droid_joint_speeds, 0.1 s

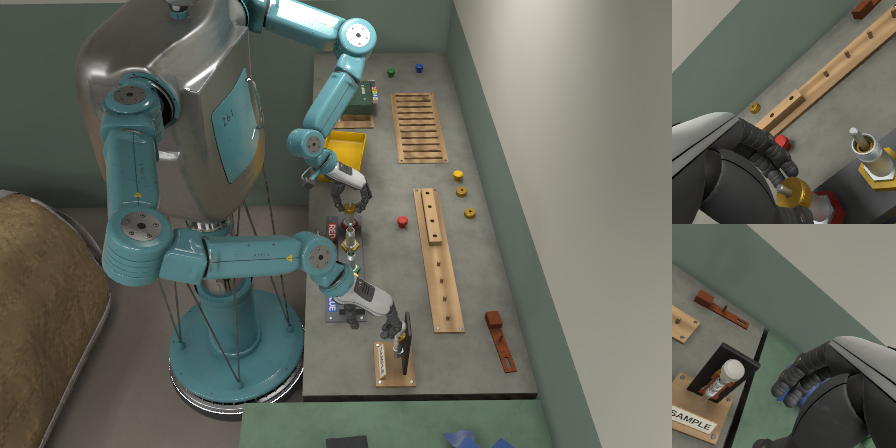R joints 87 67 -106 103 51 -44 55, 509 -360 202, 0 0 -100, 100 0 0, 42, tips 15 18 124, 24 75 126, 7 76 125. L joints 79 13 -124 111 -148 88 -44, 369 65 95, 0 -1 -100, -95 -31 0, 28, tips 15 -25 124, 24 -69 125, 6 -68 125. Torso joints 419. Base. Camera 619 -1015 1139, -18 68 -71, 97 25 -1

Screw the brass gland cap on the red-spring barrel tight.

[0.00, 0.00, 0.00, 0.00, 0.00, 0.00, 0.00, 0.56, 0.000, 0.000, 0.000, 0.000, 0.000, 0.000, 0.000, 0.000, 0.000, -0.46, -0.32, 0.70, -0.81, 0.83, 0.88, 1.07, 0.71, 0.000, 0.000, 0.000, 0.000, 0.000, 0.000, 0.000, 0.000, 0.000, 0.000, 0.000, 0.000, 0.00]
